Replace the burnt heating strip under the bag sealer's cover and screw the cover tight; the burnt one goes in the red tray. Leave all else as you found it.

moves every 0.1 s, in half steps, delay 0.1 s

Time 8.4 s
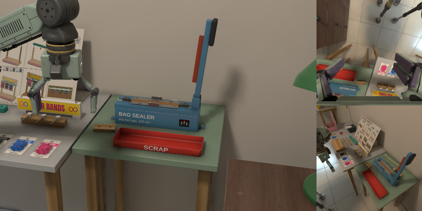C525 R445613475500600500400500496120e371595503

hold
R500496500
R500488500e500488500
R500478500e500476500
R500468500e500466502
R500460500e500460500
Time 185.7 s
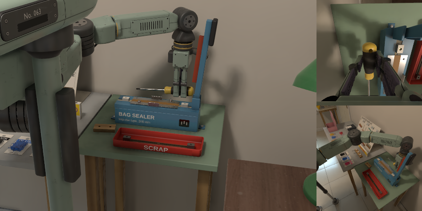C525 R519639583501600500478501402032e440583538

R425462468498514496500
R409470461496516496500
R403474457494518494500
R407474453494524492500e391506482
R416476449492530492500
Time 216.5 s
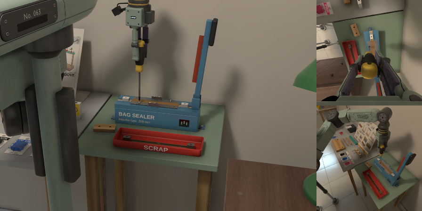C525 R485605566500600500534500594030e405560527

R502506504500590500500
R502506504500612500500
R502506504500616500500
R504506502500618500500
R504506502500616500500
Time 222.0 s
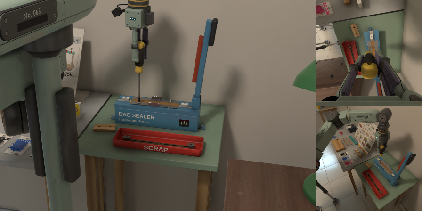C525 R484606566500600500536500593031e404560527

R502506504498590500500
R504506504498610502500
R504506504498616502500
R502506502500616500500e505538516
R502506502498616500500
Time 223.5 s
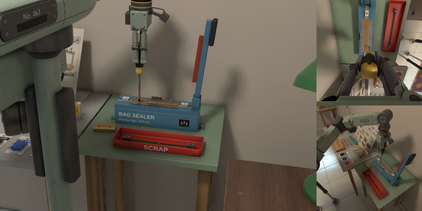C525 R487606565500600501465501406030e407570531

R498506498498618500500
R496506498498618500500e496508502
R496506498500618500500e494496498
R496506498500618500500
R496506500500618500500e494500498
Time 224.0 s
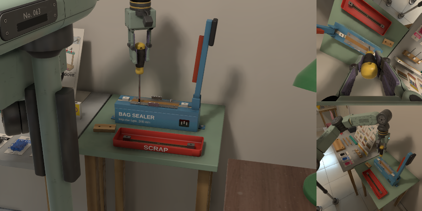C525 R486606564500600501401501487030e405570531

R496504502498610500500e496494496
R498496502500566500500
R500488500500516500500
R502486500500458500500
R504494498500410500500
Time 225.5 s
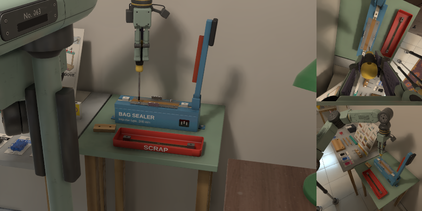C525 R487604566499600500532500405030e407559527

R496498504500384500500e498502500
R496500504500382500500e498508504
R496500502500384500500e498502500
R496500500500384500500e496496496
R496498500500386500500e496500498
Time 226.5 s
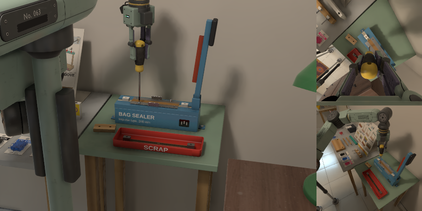C525 R484604566500600500560500580030e405559526

R500498498500432500500
Re500512506
R500500500500496500500
hold
hold
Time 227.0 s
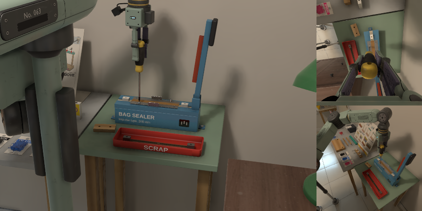C525 R484604566500600500533500594030e405561527

R500510500
R502518500500508500500
R502514502500544500500
R502506502500582500500
R502506504500602500500
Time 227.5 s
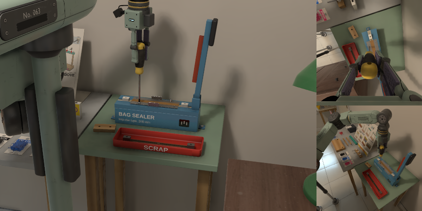C525 R485606566500600500561500579030e405564529

R502506504498604500500
R502506504498606500500
R504506502500608500500
R504506500500608500500e506514506
R504506500500608500500e504504502
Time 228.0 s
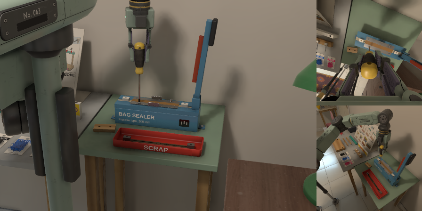C525 R486606567500600500600500494030e406569531

R504506500500606500500
R504506500500604500500e504512506
R504506498500608500500e500498500
R502506498500608500500
R502506496500606500500e500506502
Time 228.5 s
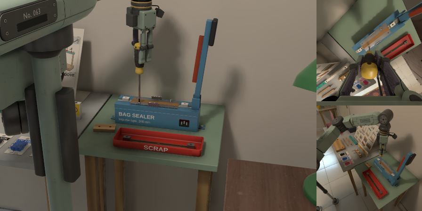C525 R486606566500600501549501413030e407570532

R502506498500606500500e498494498
R500506496500606500500
R500506496500604500500e498508502
R500506498498608500500e494496496
R498506498498606500500
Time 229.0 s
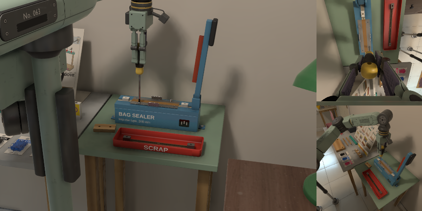C525 R487606565500600501455500410030e406569531

R498506496500606500500e494510502
R498506498500602500500e496496498
R498506500498568500500
R500506500500528500500
hold
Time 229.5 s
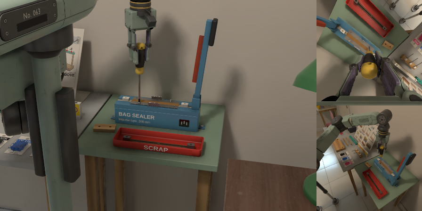C525 R486606565500600500411501455031e406569531

hold
R500504500500500500500
R500504500500494500500
R502504500500492500500
hold
hold
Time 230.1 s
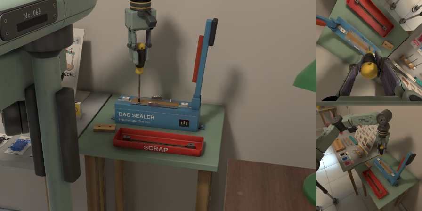C525 R486606564500600501413500451030e406568531

hold
R500498500
R500490500498498500500
R502480500500486500500
R506476502500470500500
R512480502500446500500
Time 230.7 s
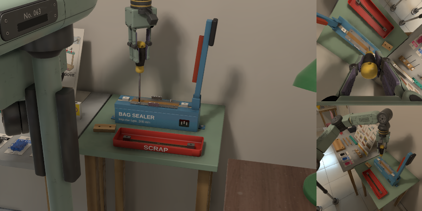C525 R487603565500600500417500445030e407566530

R516486503500424500500
R520492505502408500500
R522496505502400500500
R522498505500396500500
R524500505500392500500e526488501
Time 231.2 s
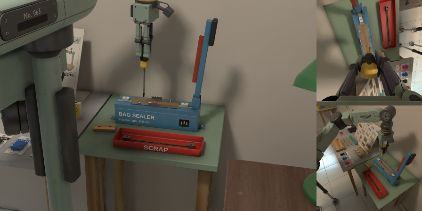C525 R491601566499600500480500402030e413559528

R524500505500392500500e526496503
R522500505500392500500e524494501
R522498505500394500500e524502505
R524498503502390500500e524498503
R524500505500390500500e524502505
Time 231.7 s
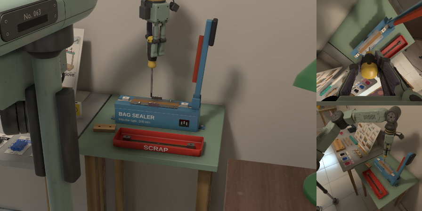C525 R498601567499600499573500431030e419558529

R522500505500394500500e522504505
R522500505500392500500e522496501
R522500505500392500500e522498503
R522498503500394500500e520504505
R522500503500396498500
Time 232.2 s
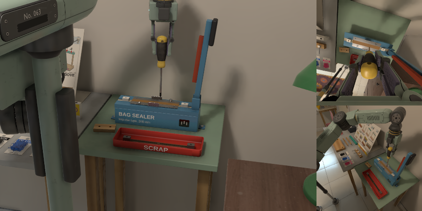C525 R504601568500600498597500525030e425558530

R524500505500394498500e520504503
R524498505498392498500e520504503
R522502505498402500500e518496499
R518500505500414500500
R514498502500436500500
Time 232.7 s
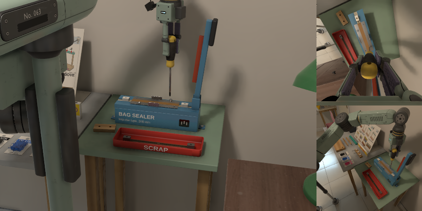C525 R510601570502600498535501594030e430557530

R508498500500460498500
R502500500500480500500
R500500500
R500500500500500500500
R500500500
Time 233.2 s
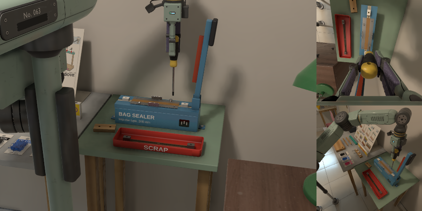C525 R512601570502600499510501600030e431556529

hold
hold
hold
R494506502
R488514502
R488516502
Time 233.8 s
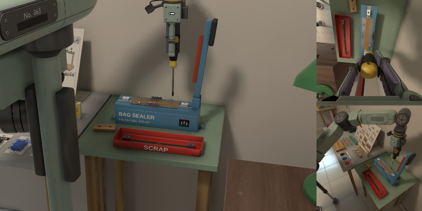C525 R510602570502600499510501600030e430557530

R496510502
R500510500
R502514500500506500500
R500510502500546500500
R500506504502588500500
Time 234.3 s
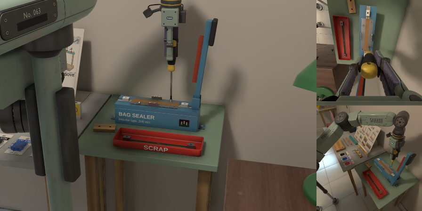C525 R510605570503600499524500597030e429558531

R502506504502608500500
R504504504502610500500
R504504504502612500500
R504506502502612500500
R504504500502612498500
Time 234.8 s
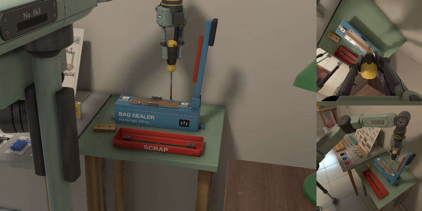C525 R511605571502600499595499530030e431564533

R504504500502612498500
R504504500502614500500
R504504500502612500500
R504504498502612500500
R504504498502612500500
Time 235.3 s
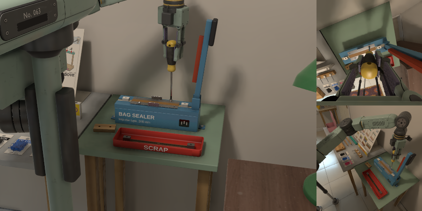C525 R512605571502600500574499433030e432568535

R504504496502612500500
R502504496502612500500
R500504496502614500500
R500504496502612500500
R500504496502614500500e496502500
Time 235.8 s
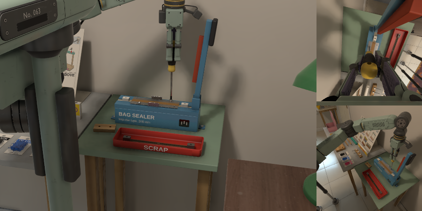C525 R512605570502600500480501402030e432571536

R498504496502614500500
R496504496502614500500
R496504498502614500500e494506502
R496504498502612500500e492490498
R496504498502612500500
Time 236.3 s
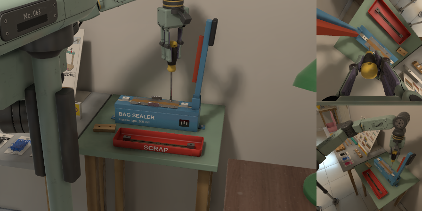C525 R511605569503600500405503469030e430571536

R496504500502612500500
R496504502502606500500
R498504502500566500500
R500504500500524500500
hold
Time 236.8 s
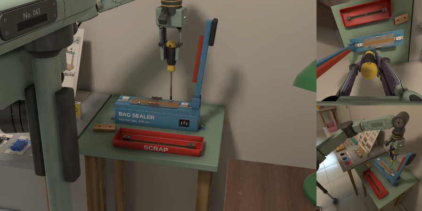C525 R510605569503600500408503538030e430573536

hold
R500496500
R500488500498492500500
R502486500498452500500
R504492500498408500500
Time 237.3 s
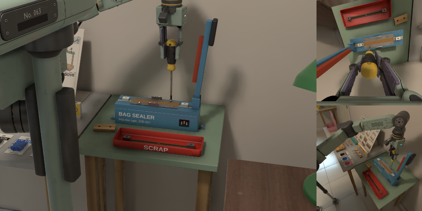C525 R511603569503600499403503525030e430571536

R506498500498388500500
R504500500498386500500
R504500502498388500500
R504498502496384500500
R504498504496384500500
